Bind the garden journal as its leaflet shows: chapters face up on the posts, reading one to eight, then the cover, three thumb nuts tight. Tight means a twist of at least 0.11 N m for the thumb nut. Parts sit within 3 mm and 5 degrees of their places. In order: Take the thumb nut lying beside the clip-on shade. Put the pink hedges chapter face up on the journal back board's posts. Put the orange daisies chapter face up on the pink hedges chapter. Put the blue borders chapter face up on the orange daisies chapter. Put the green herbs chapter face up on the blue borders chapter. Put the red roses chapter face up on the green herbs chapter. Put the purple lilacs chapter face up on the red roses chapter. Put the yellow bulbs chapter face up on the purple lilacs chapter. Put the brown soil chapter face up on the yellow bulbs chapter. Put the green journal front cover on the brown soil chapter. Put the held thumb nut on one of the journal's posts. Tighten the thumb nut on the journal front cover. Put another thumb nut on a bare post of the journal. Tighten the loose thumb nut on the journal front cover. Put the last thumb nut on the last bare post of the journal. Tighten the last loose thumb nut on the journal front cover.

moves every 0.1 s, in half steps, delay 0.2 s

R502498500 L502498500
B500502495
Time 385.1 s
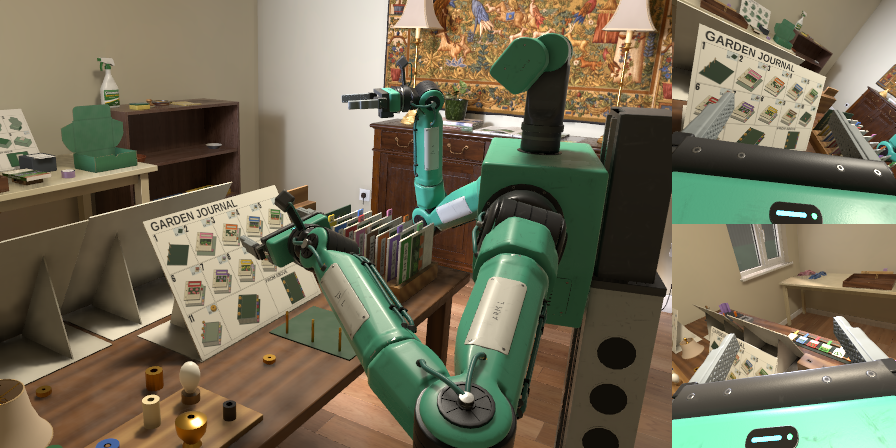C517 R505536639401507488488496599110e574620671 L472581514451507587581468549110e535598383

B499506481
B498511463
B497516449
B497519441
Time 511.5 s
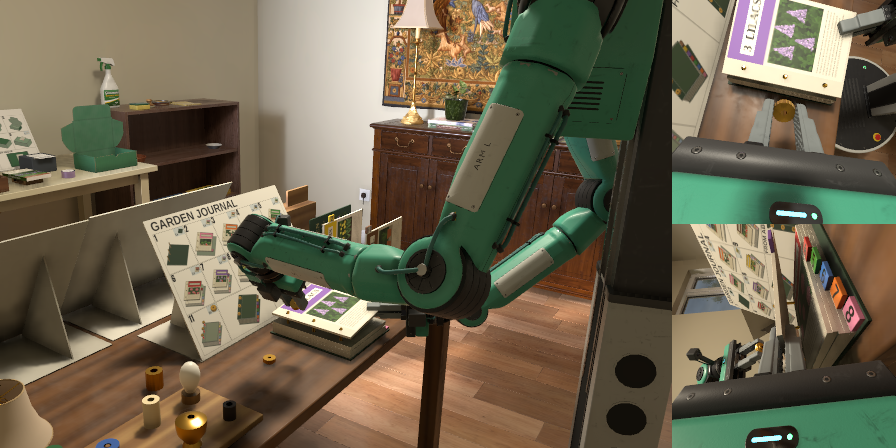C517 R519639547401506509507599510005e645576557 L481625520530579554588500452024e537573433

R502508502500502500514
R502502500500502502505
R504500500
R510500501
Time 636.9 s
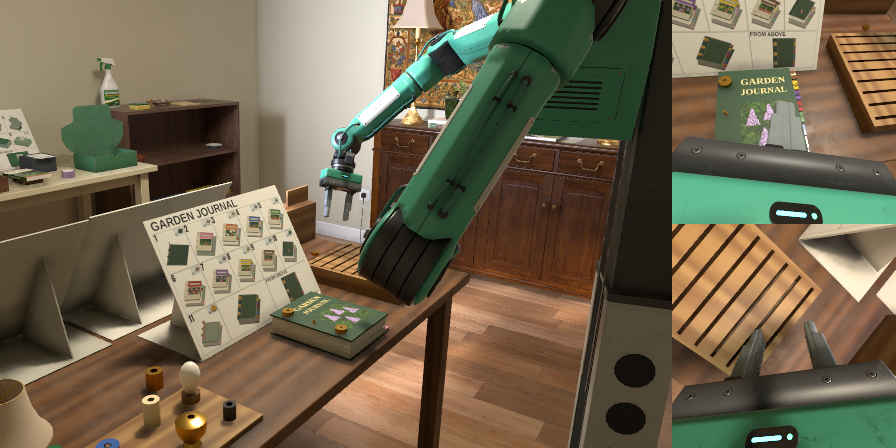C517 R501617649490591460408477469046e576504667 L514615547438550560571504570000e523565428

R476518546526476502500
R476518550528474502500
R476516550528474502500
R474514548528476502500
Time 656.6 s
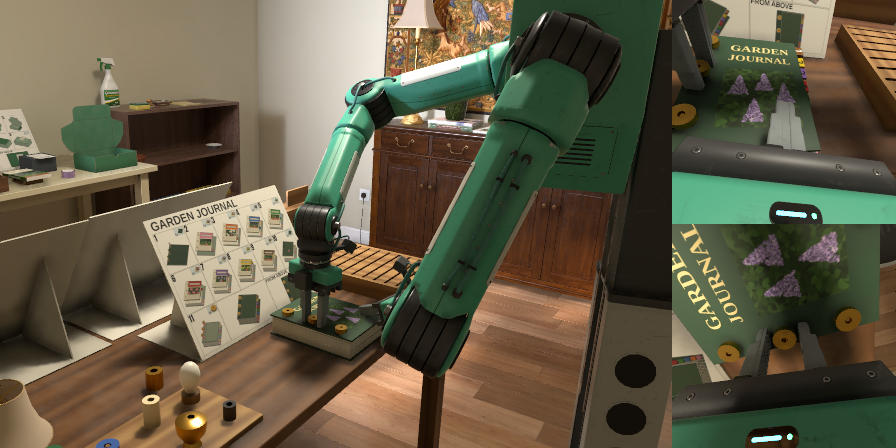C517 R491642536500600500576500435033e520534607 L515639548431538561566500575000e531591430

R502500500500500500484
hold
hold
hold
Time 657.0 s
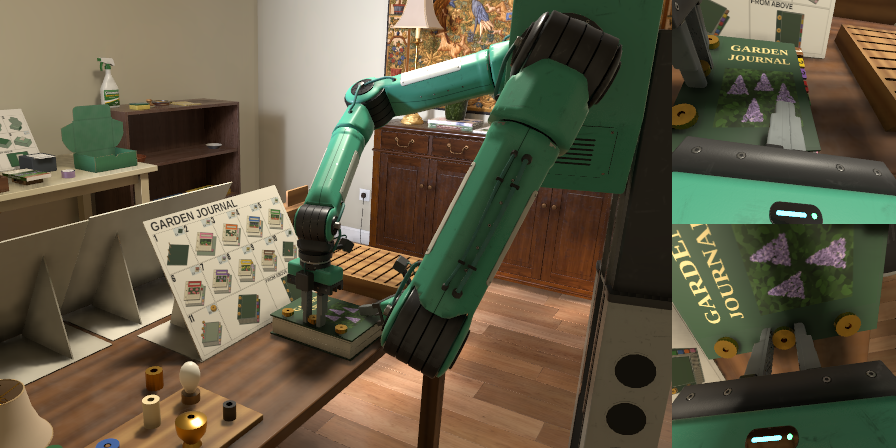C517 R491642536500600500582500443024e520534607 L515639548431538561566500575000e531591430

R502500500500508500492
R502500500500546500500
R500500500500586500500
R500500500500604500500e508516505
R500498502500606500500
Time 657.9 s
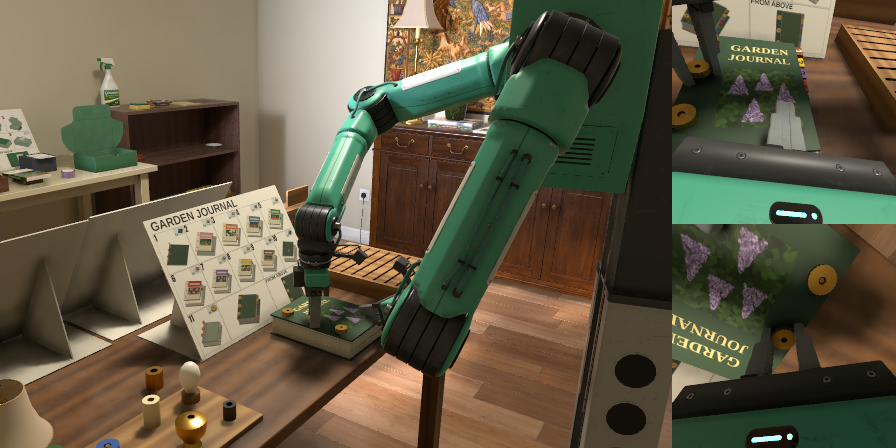C517 R491642536500600500502500400024e523538609 L515639548431538561566499575000e532591430

R500498502500608500500
R500498502500608500500
R500498502500608500500
R500498502500608500500
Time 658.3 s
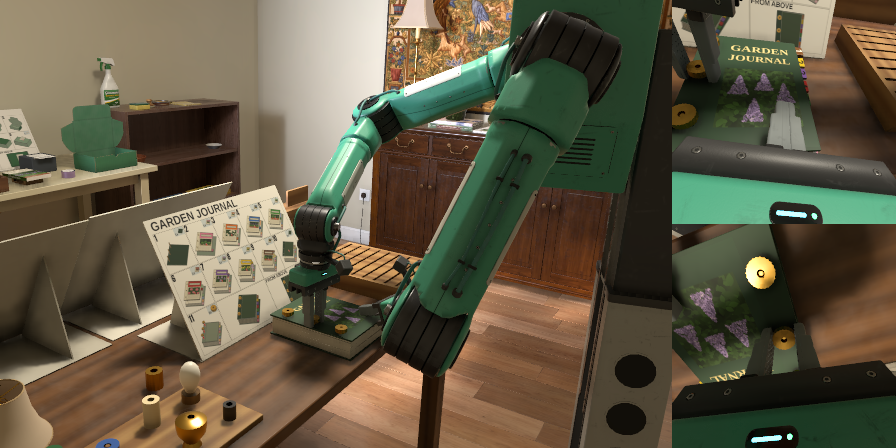C517 R491642536500600501429500430024e526544611 L515639548431538561566499575000e532591430

R502498502500608500500
R502498502500606500500
R502498502500606500500
R502498502500608500500
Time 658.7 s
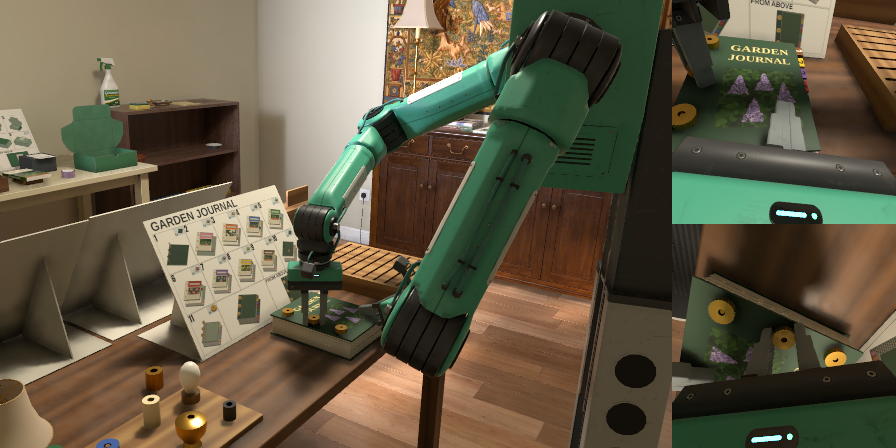C517 R491642536500600501400500504024e530550612 L515639548431538561566499575000e531591430

R502498502500608500500
R502498502500608500500
R502498500500606500500
R502498500500606500500
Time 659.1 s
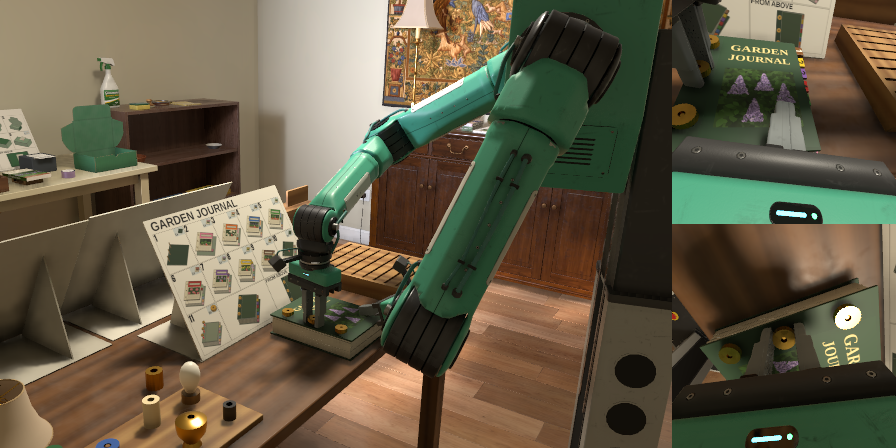C517 R491642536500600501434500575024e534557613 L515639548431538561566499575000e531591430

R502498500498608500500e520528498
R502498500498608500500
R502498500498608498500
R502498500500606498500
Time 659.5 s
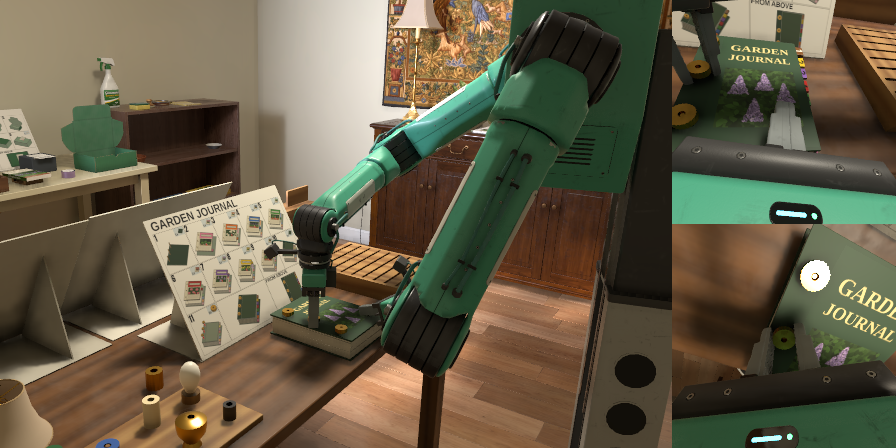C517 R491642536500600500510500600024e539564612 L515639548431538561566500575000e531591430

R502498498500608500500
R502496498500608500500
R500496498498606500500
R500496498498606500500
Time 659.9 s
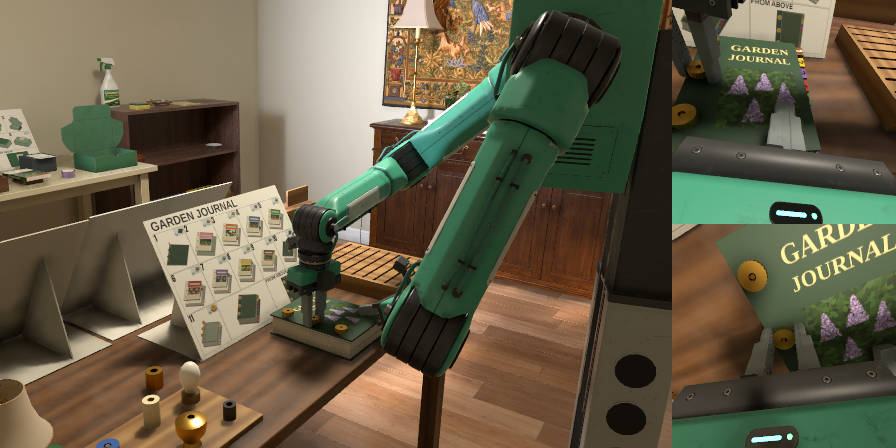C517 R491642536500600500572500569024e545572610 L515639548431538561566500575000e531591430

R500496498500606500500
R500496498500600500500
R500496498498562500500
R500496498498522500500
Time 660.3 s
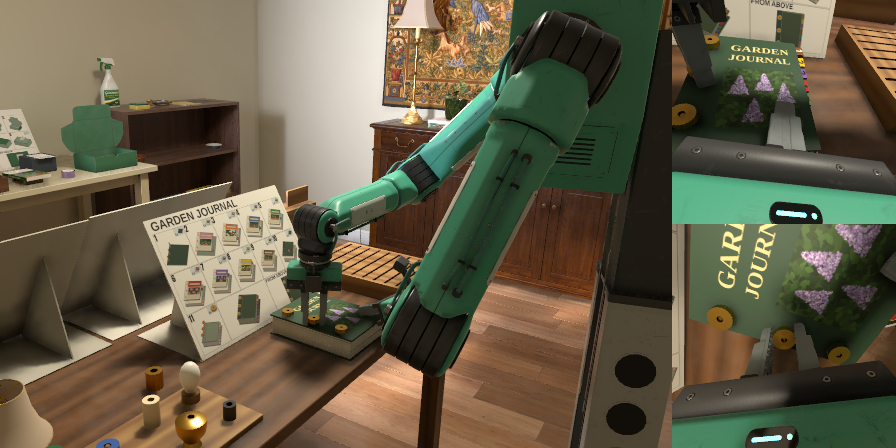C517 R491642537500600500600500495024e552579606 L515639548431538561566500575000e531591430

hold
hold
R498494498
R498492498500500500515
R498492498500500500509
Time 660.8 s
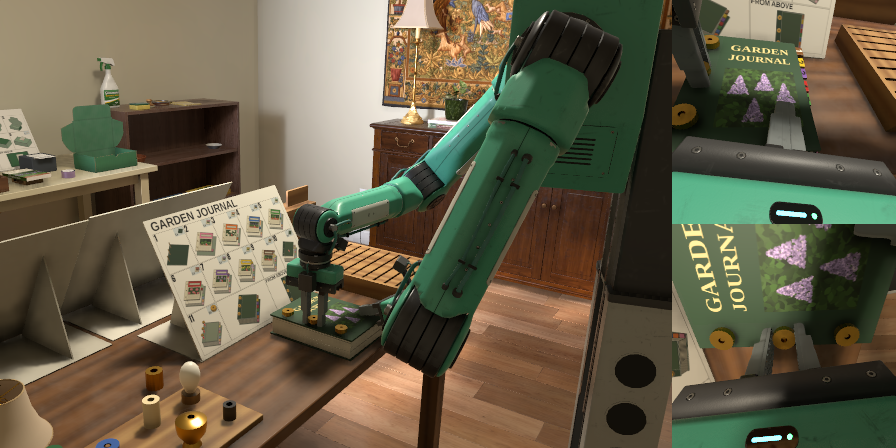C517 R491642537500600500591500458024e554582604 L515639548431538561566500575000e531591430

hold
hold
R502500502500492500500
R502500502500454500500
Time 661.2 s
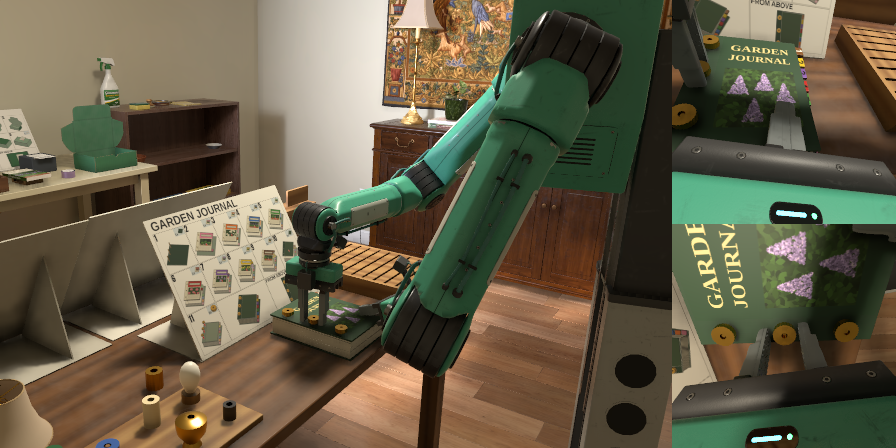C517 R490641536500600500591500458033e554582604 L515639548431538561566500575000e531591430

R502500500500414500500
R500500502500396500500
R502500502500394500500
R502500500498392500500
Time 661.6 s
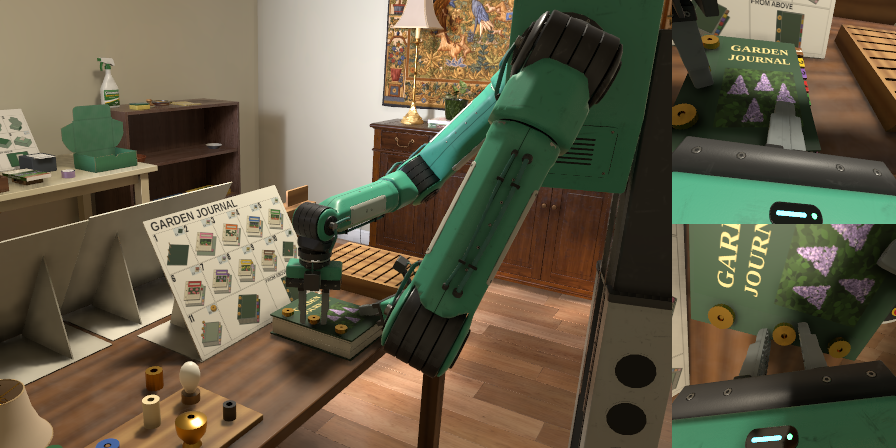C517 R491641536500600500600500501033e551579606 L515639548431538561566500575000e531591430

R502500500498392500500
R500498502500394500500
R500498502500392500500
R500500500500392500500
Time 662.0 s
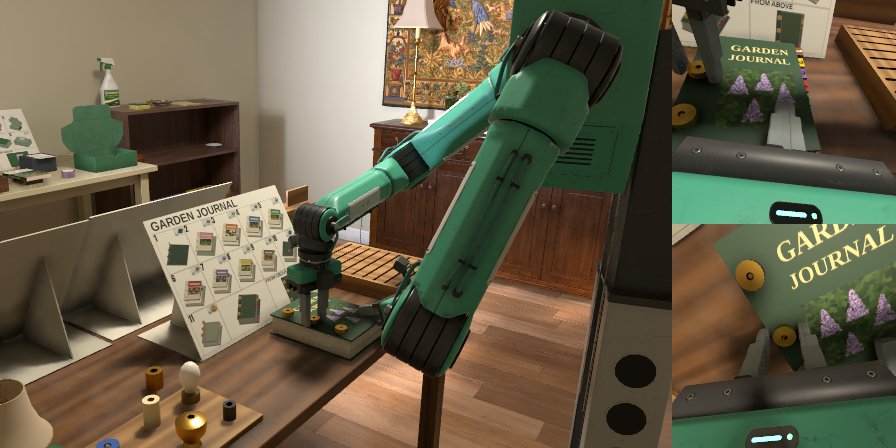C517 R491641536500600500568500573033e545571610 L515639548431538561566500575000e531591430

R502500502500394500500
R502498502498394500500
R500498502498394500500
R500500500500392500500
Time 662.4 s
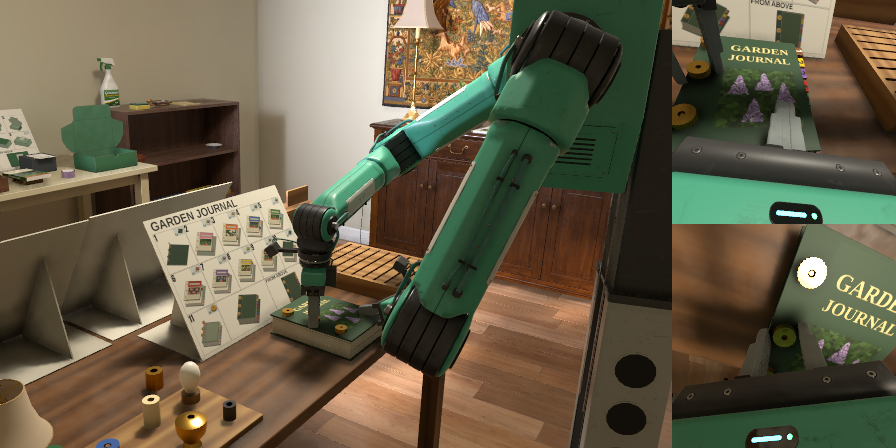C517 R491641536500600501494499600033e539563612 L515639548431538561566500575000e531591430

R502500500500392500500
R500498500500392500500
R500498502500394500500
R502500502498394500500
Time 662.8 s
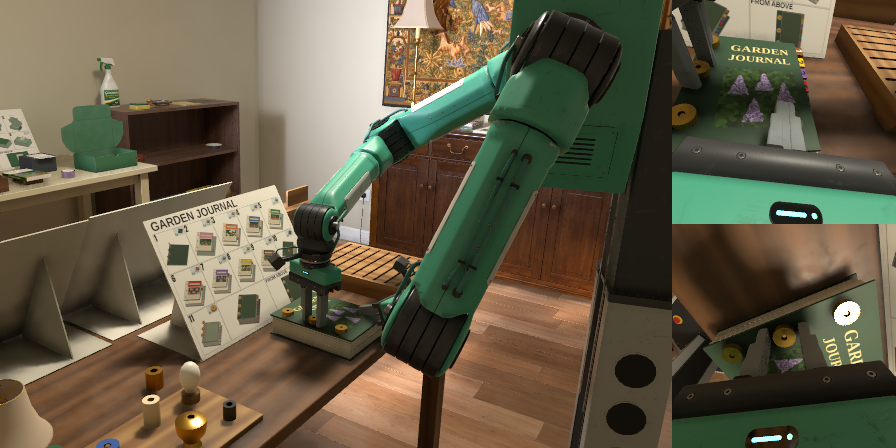C517 R491641536500600501423500564033e534556613 L515639548431538561566500575000e531591430

R502500500498392500500
R500498500500392500500
R500498500500392500500
R500500502500394500500
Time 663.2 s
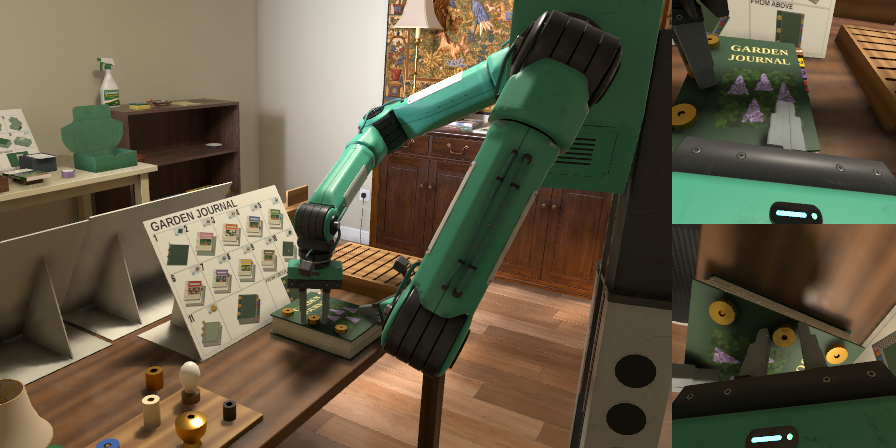C517 R491641536500600500401500488033e529550613 L515639548431538561566500575000e531591430

R502500502500394500500
R500498500500392500500
R500498500500394500500
R502500502500392500500
